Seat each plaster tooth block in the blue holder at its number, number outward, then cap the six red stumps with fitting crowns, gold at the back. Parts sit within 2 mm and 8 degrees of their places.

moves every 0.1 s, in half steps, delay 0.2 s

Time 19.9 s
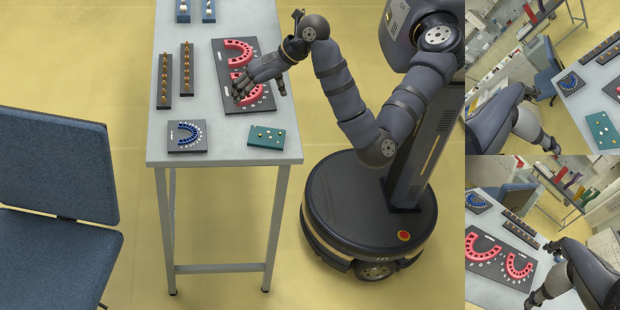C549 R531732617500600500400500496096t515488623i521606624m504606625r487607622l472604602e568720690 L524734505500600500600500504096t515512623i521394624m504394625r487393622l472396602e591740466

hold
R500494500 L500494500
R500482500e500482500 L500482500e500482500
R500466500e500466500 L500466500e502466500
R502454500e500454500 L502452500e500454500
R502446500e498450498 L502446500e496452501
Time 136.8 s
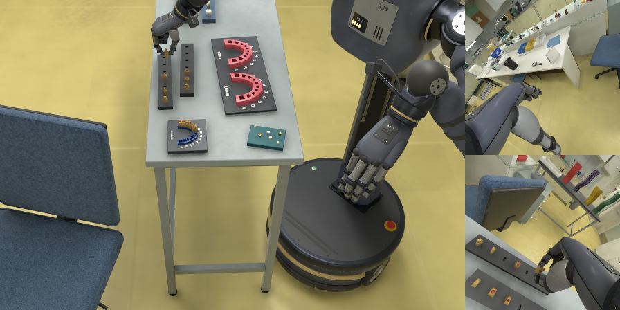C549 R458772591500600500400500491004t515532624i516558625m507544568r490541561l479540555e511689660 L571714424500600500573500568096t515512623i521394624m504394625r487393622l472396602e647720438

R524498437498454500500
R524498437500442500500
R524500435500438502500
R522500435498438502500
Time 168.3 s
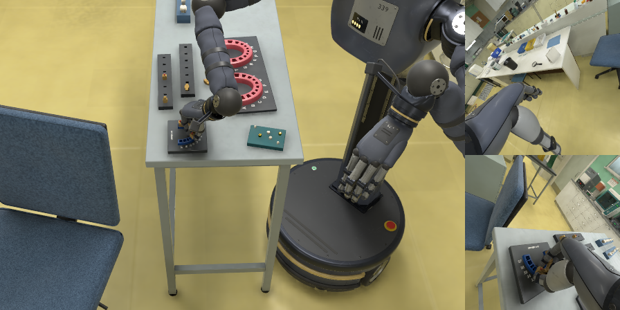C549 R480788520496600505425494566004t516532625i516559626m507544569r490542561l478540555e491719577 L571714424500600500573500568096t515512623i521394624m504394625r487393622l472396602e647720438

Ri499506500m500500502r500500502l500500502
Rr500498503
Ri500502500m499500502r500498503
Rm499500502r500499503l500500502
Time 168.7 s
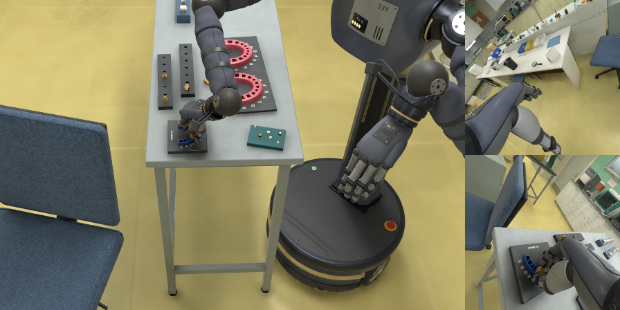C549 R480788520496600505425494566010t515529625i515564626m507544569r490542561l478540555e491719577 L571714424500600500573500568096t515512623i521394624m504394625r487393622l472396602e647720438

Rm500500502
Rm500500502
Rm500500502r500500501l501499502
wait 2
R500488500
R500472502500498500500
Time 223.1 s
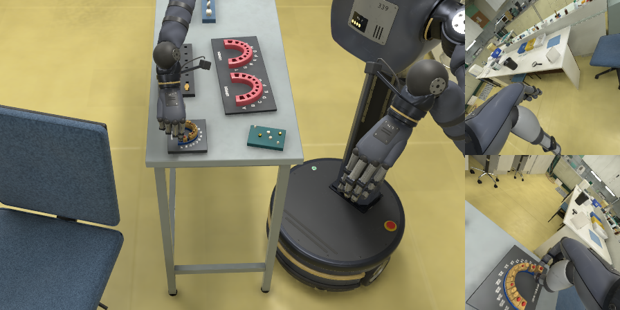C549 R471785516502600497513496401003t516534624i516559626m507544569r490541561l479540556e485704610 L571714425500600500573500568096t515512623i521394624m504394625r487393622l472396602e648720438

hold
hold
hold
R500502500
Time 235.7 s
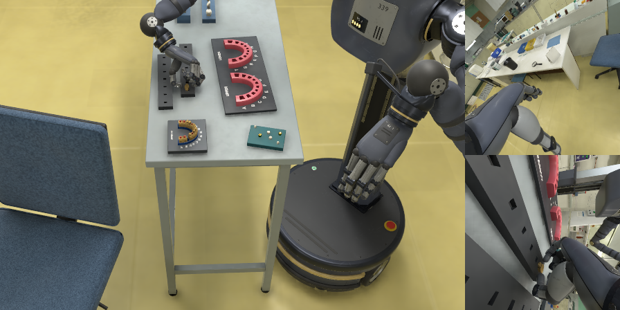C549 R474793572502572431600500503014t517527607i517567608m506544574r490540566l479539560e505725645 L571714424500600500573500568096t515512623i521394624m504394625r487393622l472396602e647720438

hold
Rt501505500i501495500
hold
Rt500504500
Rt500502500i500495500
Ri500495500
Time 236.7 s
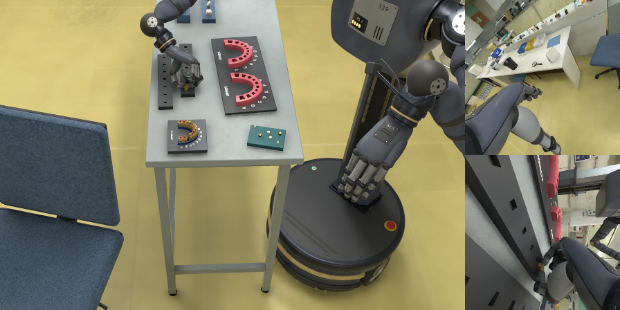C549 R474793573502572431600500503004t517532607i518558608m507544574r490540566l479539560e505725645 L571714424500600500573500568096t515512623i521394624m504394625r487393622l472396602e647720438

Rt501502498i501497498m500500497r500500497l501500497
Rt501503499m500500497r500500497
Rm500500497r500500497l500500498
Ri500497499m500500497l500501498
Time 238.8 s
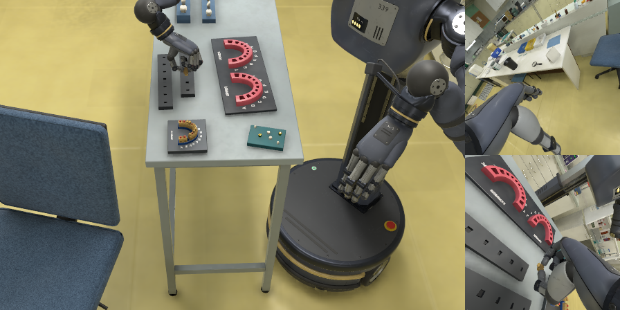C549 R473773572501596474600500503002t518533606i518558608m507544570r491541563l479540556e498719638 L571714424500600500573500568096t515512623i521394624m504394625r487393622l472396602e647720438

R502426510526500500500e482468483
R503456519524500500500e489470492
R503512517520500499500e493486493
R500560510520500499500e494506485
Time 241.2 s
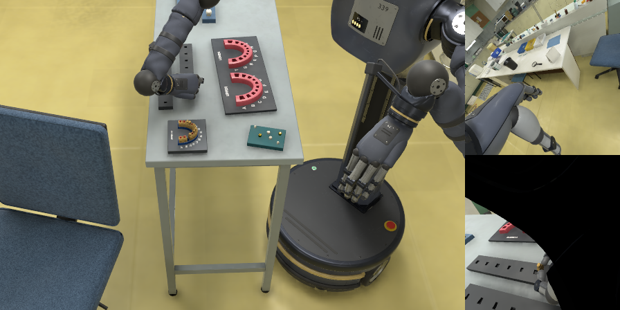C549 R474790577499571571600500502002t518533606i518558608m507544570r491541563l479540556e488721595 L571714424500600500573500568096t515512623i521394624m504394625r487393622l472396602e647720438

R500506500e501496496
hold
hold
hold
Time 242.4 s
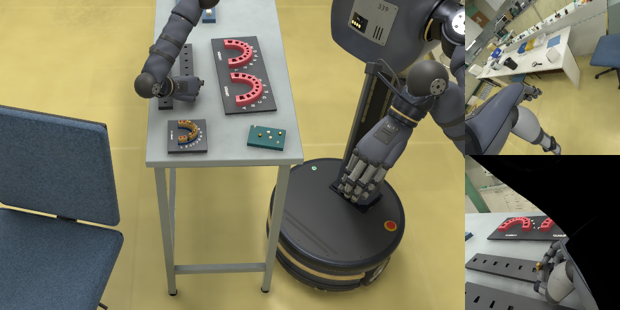C549 R474793577499571571600500502004t518532606i518559608m507544571r491541563l479540556e488719593 L571714424500600500573500568096t515512623i521394624m504394625r487393622l472396602e647720438

Rl500499502
Rm500500502r500500502l500500501
Rl500500501
Rm500500502l500500501
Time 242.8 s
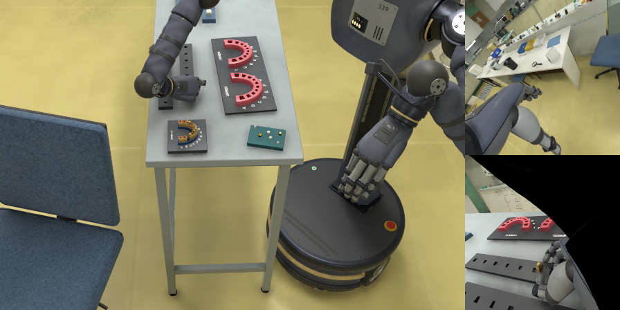C549 R474793577499571571600500502013t518527606i517567608m507544573r491541565l478539558e488719593 L571714424500600500573500568096t515512623i521394624m504394625r487393622l472396602e647720438

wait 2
R500494500
R500486500e496484501
R501476496e494472501
R500468490e493466495
R502464476e494468485
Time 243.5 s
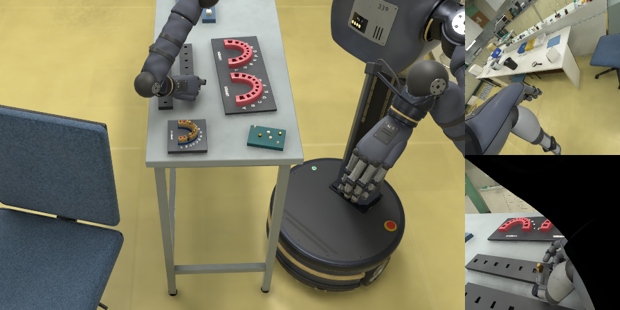C549 R474791577499571571600500502013t518527606i517567608m507544575r491541566l478539559e487718593 L571714424500600500573500568096t515512623i521394624m504394625r487393622l472396602e647720438

R502464462e498476473
R500470458e502490472
R500480464e503494470
R501490480e502500484
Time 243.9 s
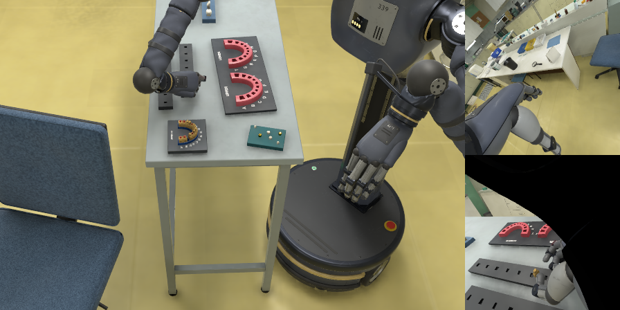C549 R474783571499571571600500502013t518527606i517567608m507544575r491541566l478539559e486711588 L571714424500600500573500568096t515512623i521394624m504394625r487393622l472396602e647720438

hold
hold
hold
hold
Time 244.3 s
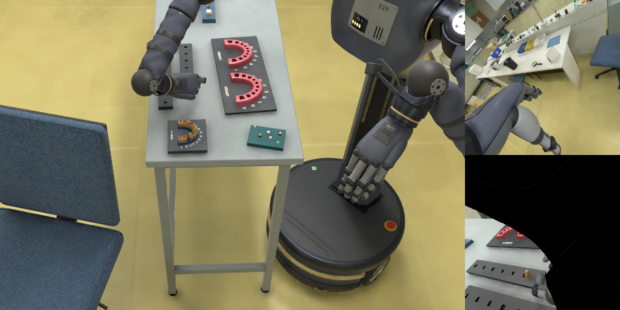C549 R475781567499571571600500502013t518527606i517567608m507544575r491541566l478539559e486711586 L571714424500600500573500568096t515512623i521394624m504394625r487393622l472396602e647720438

hold
R500492500
R500484500
R500472500e495474505
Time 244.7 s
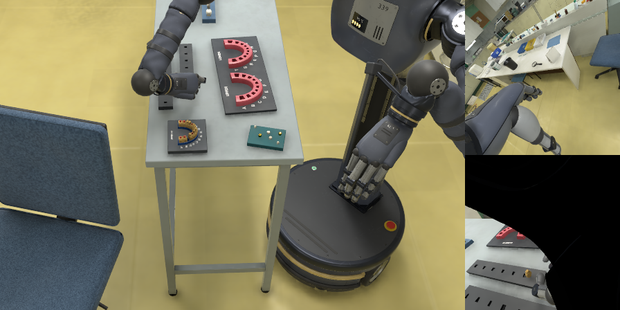C549 R475781567499571571600500502013t518527606i517567608m507544575r491541566l478539559e486711586 L571714424500600500573500568096t515512623i521394624m504394625r487393622l472396602e647720438

R500462500e493462503
R500454500
R500454500
R500470500
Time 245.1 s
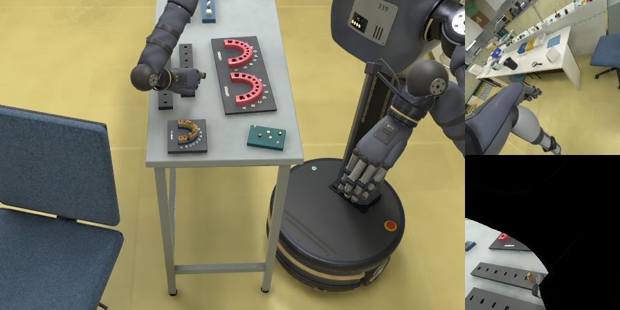C549 R474776567499571571600500502013t518527606i517567608m507544575r491541566l478539559e485706587 L571714424500600500573500568096t515512623i521394624m504394625r487393622l472396602e647720438

hold
hold
hold
R502500500t500499501i500501502
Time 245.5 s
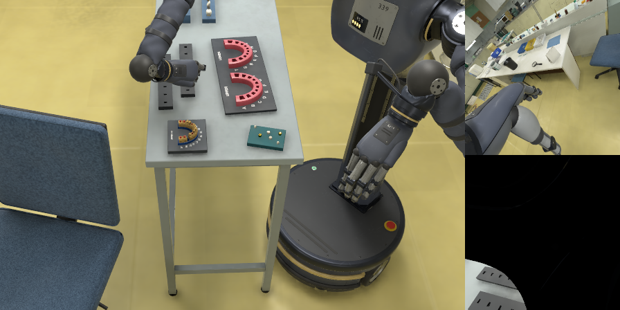C549 R474769567499571571600500502013t518527606i517567608m507544575r491541566l478539559e485703589 L571714424500600500573500568096t515512623i521394624m504394625r487393622l472396602e647720438

Rt500494509i498509511
Rt500482517i497523517
Rt499470516i498531513
Rt498470508i500524505
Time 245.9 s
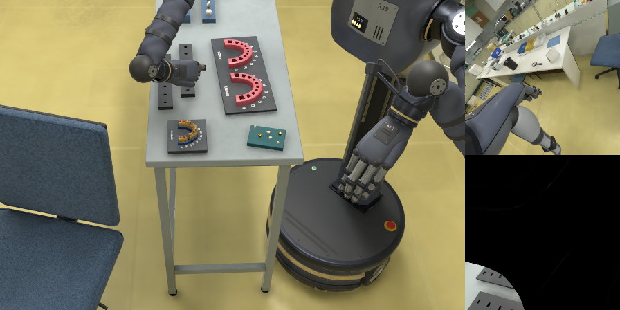C549 R475769567499571571600500502017t518525609i517570612m507544575r491541566l478539559e485703589 L571714424500600500573500568096t515512623i521394624m504394625r487393622l472396602e647720438

Rt498479500
Rt498490498i501506499
hold
hold
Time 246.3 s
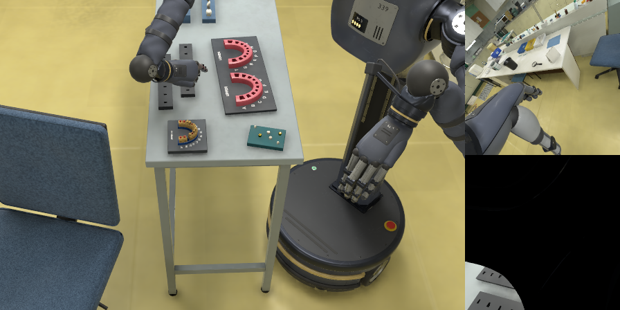C549 R475769567499571571600500502066t516492624i515602625m507544575r491541566l478539559e485703589 L571714424500600500573500568096t515512623i521394624m504394625r487393622l472396602e647720438

R500492502490502500500t500505501i500494501e496484514
R500484502482506501500t500511501i499488501
R499478506478508501500t500514501i500489500
R499476508478508501500t500513500i500494499
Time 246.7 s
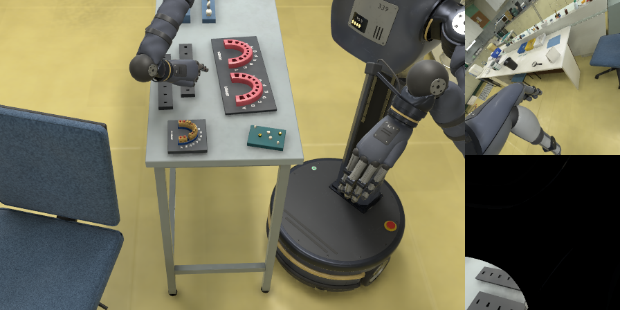C549 R475769567499573569600500502069t515489623i515602625m507544575r491541566l478539559e485702591 L571714424500600500573500568096t515512623i521394624m504394625r487393622l472396602e647720438

R496472514478508501500t500512500i500492499
R495474517478508501500t500512500i500488500
R496486528478508501500t500513500i500488500
R497504532478508501500t500511500i500488500
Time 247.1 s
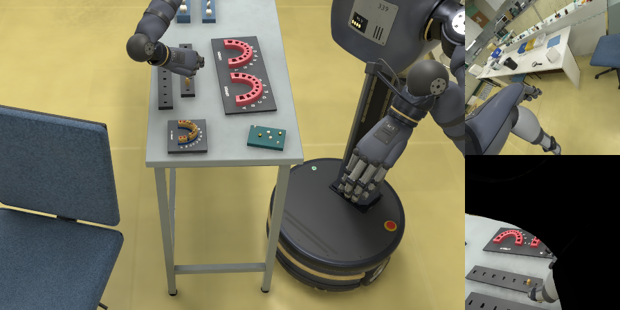C549 R474764568502583556600500496045t515506624i515589625m507544575r491541566l478539559e484697601 L571714424500600500573500568096t515512623i521394624m504394625r487393622l472396602e647720438

R497522530478508501500t500509500i500488500
R497534520477508503500t500508500i500489500
R498538512477508503500t500508500i500494500
R499536508477508503500t500502499i500496499
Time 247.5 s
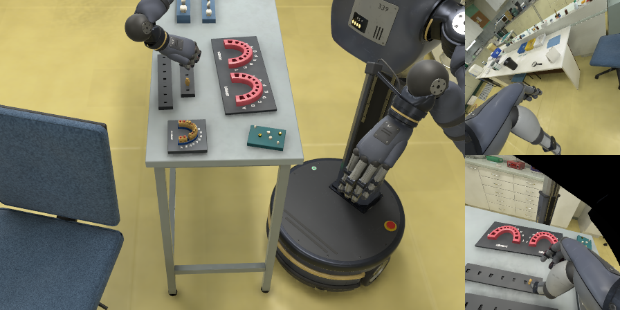C549 R474765574504591541599500490023t515520624i515572626m507544575r491541566l478539559e485696614 L571714425500600500573500568096t515512623i521394624m504394625r487393622l472396602e647720438

R499534508477508503500t501512497i502485496m500500498r499500498l501500499
R501532506477508505500t500502499i500497499m499500500r500499500l501500500
R501528506479506505500t501511498i501491498m500500498r500500499l500500499
R501524504479506505500t500497502i499508502m500500501r500500501l500500501e513500534
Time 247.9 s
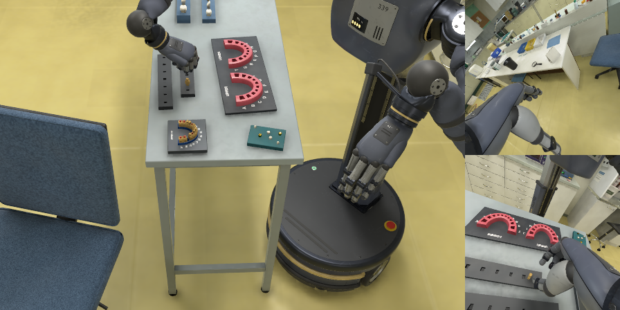C549 R473773575504597525599500484011t515527624i516562624m507544574r490541565l478539559e487699623 L571714424500600500573500568096t515512623i521394624m504394625r487393622l472396602e647720438

R501522504477508505500t500501500i500499500m500500499l500499500e513498534
R499520504479508505500t499494502i499507502m500500501l500500501
R501518504483506503500
R500514502490504502500i499505501
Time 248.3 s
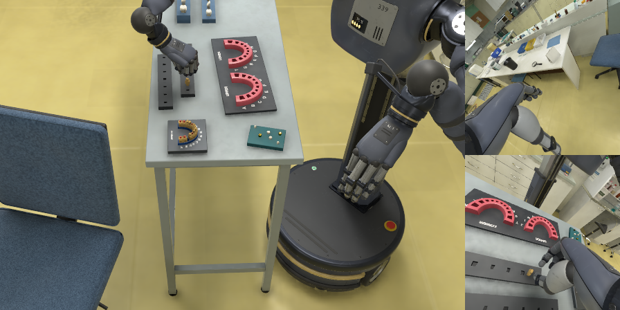C549 R473779576501600508598500479006t516531624i516561624m507544574r490541566l479539559e490700630 L571714424500600500573500568096t515512623i521394624m504394625r487393622l472396602e647720438

R500508500t500499500
hold
hold
hold
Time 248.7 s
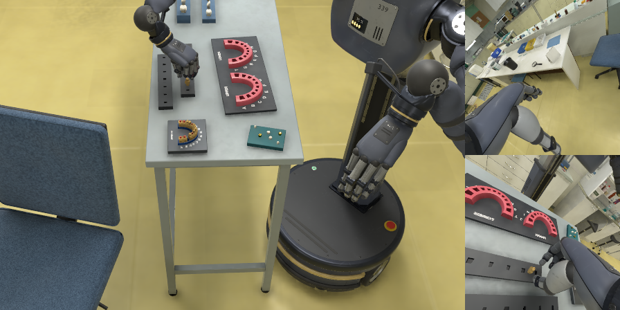C549 R473782576500600500597500476012t515528625i515565625m507544574r490541566l478539560e491701633 L571714425500600500573500568096t515512623i521394624m504394625r487393622l472396602e647720438

R501508504
R503516507500498500500
R503520509
R503520507
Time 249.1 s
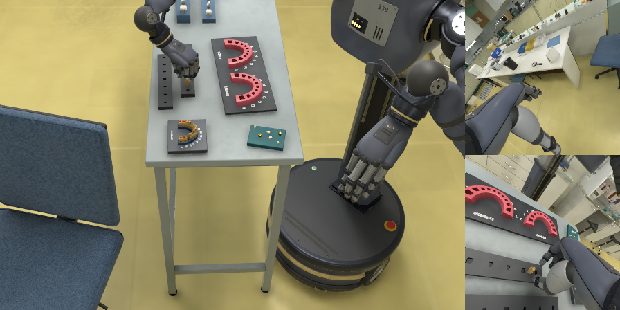C549 R473782576500600500597500476012t515528624i515565625m507544574r490541566l478539560e491701633 L571714424500600500573500568096t515512623i521394624m504394625r487393622l472396602e647720438

R501518504
R500516502
R500512500
R500508500
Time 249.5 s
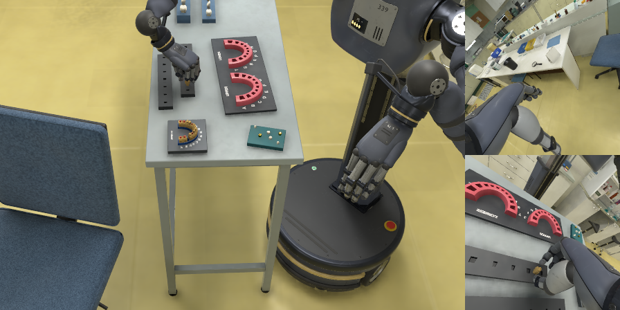C549 R474787577500600500597500476012t515528624i515565625m507544574r490541566l478539560e491702633 L571714424500600500573500568096t515512623i521394624m504394625r487393622l472396602e647720438

hold
hold
hold
Rt500506500i500495500
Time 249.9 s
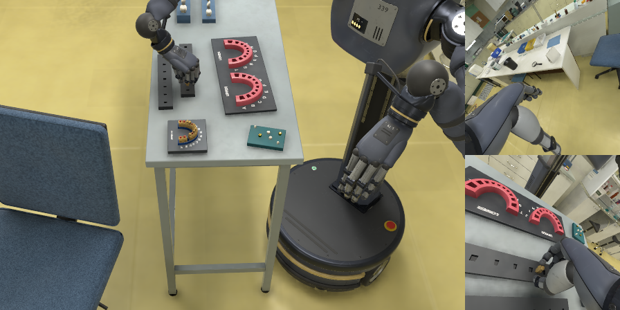C549 R474788577500600500597500476012t515528624i515565625m507544574r490541566l478539560e491703632 L571714424500600500573500568096t515512623i521394624m504394625r487393622l472396602e647720438

hold
Ri501495500
Rt501504499i501495499
Rt501511496i502489496m500500497r500500498l501500498
Rt502517494i503484494r500500497
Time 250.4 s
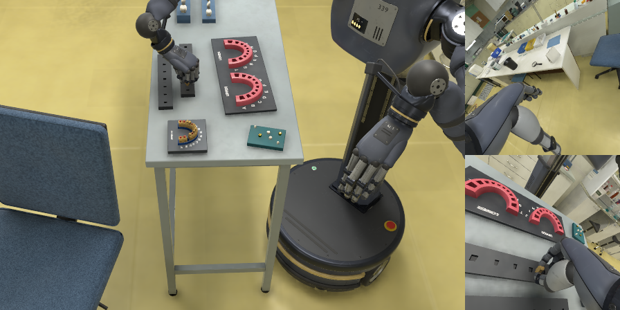C549 R474788577500600500597500476004t515533625i516561626m507544574r490541566l478539560e491703632 L571714424500600500573500568096t515512623i521394624m504394625r487393622l472396602e647720438

R500498500t501515495m500500497l501500497
R500496500t501517494i502483493m500500497r500500497
R502490500i502483493m500500497r500500497l501500498
R502482500t502517494m500500497l500500498
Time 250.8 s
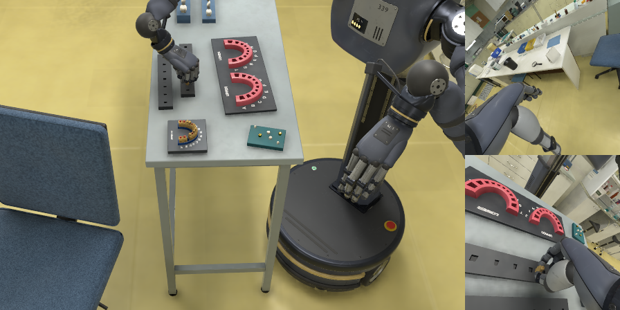C549 R474788577500600500597500476001t515535624i517559625m507544571r490540563l479539557e491703632 L571714424500600500573500568096t515512623i521394624m504394625r487393622l472396602e647720438

R500482500t503516494i503484494m500500497r500500497l500500498
hold
R500498500t502515495i502485495m500500497r500501497l500501498
Rm500500497l500501498
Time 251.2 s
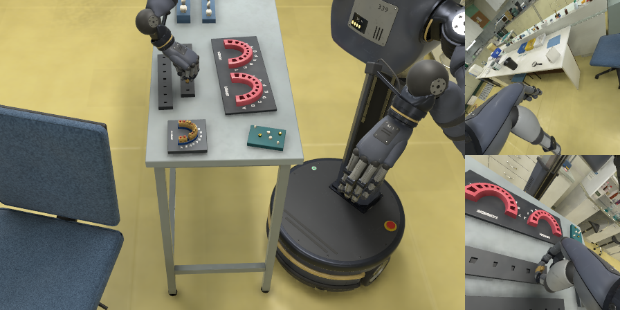C549 R474785577500600500597500476001t515535624i516559625m507544567r490540560l479540555e492702634 L571714424500600500573500568096t515512623i521394624m504394625r487393622l472396602e647720438

Rt502514496i502485495m500500497r500501498l500501498
R500490498500506500500t501510497i502489496m500501498l500501498
R501474496500514500500t501508498i501492497r499501499
R502460488500520500500t501506498i501494498l500501499
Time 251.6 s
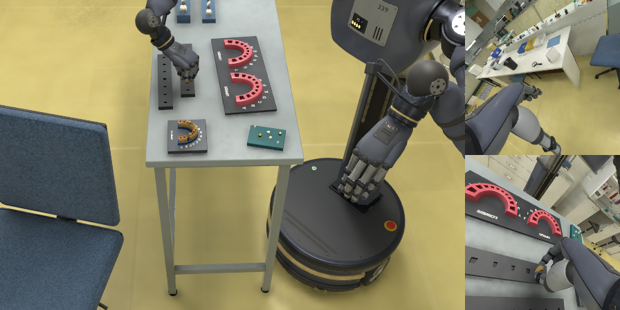C549 R474785577500600500597500476002t515535624i516559625m507544564r490541557l478541552e492702634 L571714424500600500573500568096t515512623i521394624m504394625r487393622l472396602e647720438

R502450472500526500500t501505498i501495498r500501499
R502452450500528500500t501504499i501496499m500499501r500501500l501500501
R503462426500528500500m500499502r500500501e489484480
R505476402500528500500t500504499i500497499m500499503r500500502l501499502
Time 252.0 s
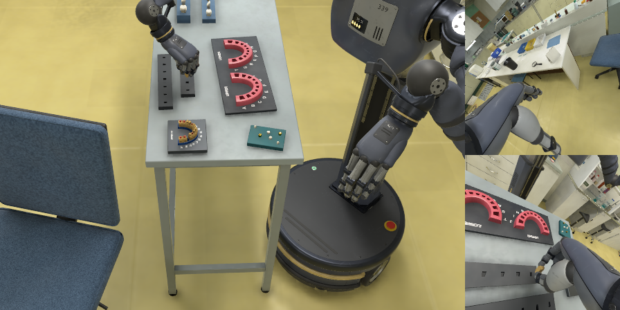C549 R474776573500600500592500460003t515534624i516559625m507545563r490542556l478542551e493700637 L571714425500600500573500568096t515512623i521394624m504394625r487393622l472396602e647720438

R505488387500528502500t500503499r500499502l500499502
R508496384500528502500m500500502r500499502l500499502
R507498388500528500500m499500502
R506500396500528500500r500500501
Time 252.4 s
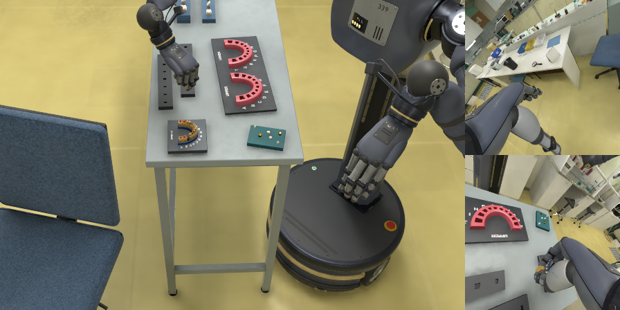C549 R475772551499600501581501442003t515534624i516560625m507544566r490542559l479541553e490698629 L571714424500600500573500568096t515512623i521394624m504394625r487393622l472396602e647720438

R505502404500528502500m500500502r500500501l501500501e485498439
R503506413500528502500e488496444
R503514426500528502500r500500501
R503522442498528502500
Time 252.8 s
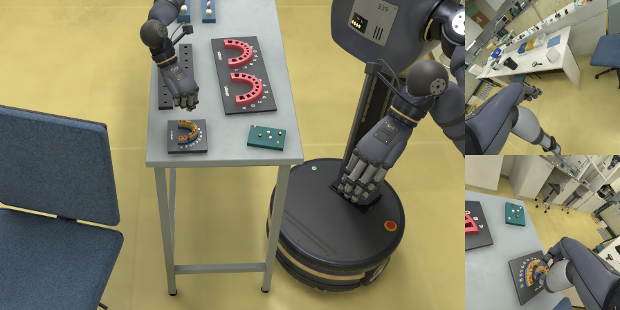C549 R476771529500600502568502426003t515534624i516560625m506544568r490541560l479540554e485699615 L571714424500600500573500568096t515512623i521394624m504394625r487393622l472396602e647720438

R502532460498528502500
R501536478500524502500
R502534490500516502500
R500524498
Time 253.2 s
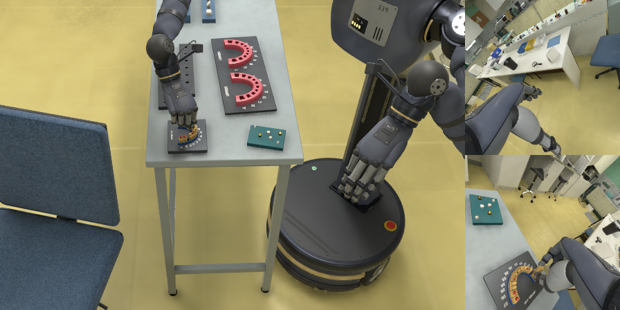C549 R477778517499600502549502413003t515534624i516560625m507544568r490541561l479540555e484700606 L571714424500600500573500568096t515512623i521394624m504394625r487393622l472396602e647720438

R500512502500502500500
hold
R500500500
hold
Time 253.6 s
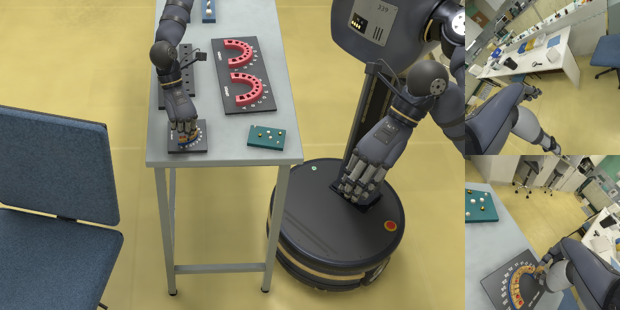C549 R477781517499600502546502411003t515534624i516560625m507544568r490541561l479540555e484702606 L571714424500600500573500568096t515512623i521394624m504394625r487393622l472396602e647720438

R502504500498502502500
R502512500496504501500
R500516500496504501500
R500516500
R500512500498500500500
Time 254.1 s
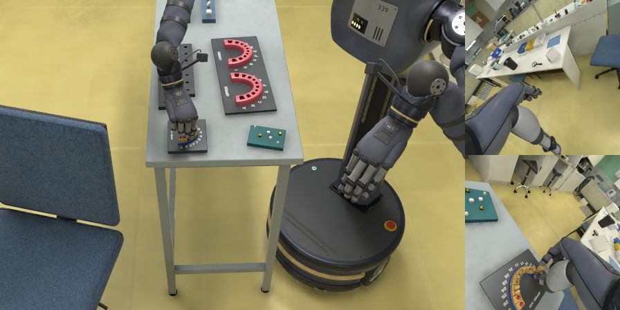C549 R477783517499600500545501411003t515534624i516560625m507544568r490541561l479540555e485703606 L571714424500600500573500568096t515512623i521394624m504394625r487393622l472396602e647720438

R500508500
R500506500
hold
hold
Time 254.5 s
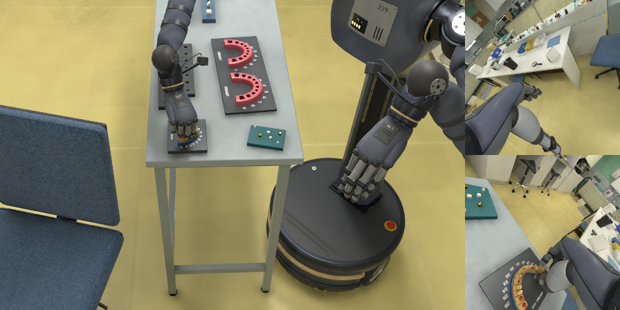C549 R477785517499600499544500410003t515534624i516560625m507544568r490541561l479540555e485704606 L571714424500600500573500568096t515512623i521394624m504394625r487393622l472396602e647720438

hold
R500500502
hold
R500502502e499494494
R500504500e500494498
hold
